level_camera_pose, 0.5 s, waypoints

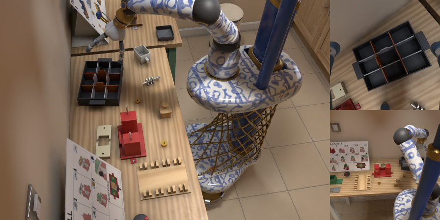R -246 954 1122, -49 87 4, 74 39 55, 142, tips 0 -82 147, 71 41 146, -71 41 147. Base. Camera 1183, 1 77 63, 100 -1 0
R439738531451587504574539555142t500500500i500500500m500500500 B500500500

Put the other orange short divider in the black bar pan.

done
